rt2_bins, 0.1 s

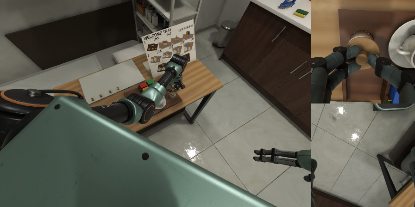R 315 -326 340, 0 0 -100, 0 100 0, 126, tips 0 -75 146, 12 74 147, -12 74 147. L 589 148 101, 0 0 -100, -82 57 0, 7, tips 0 14 145, 12 -12 147, -12 -10 146. Base. Camera 111 28 802, 42 22 -88, 46 -89 0

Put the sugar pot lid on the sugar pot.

0 128 128 128 128 128 128 0 128 128 128 128 128 128 128 128 128 128 129 128 128 128 128 255 128 128 128 128 128 128 128 128 128 128 128 128
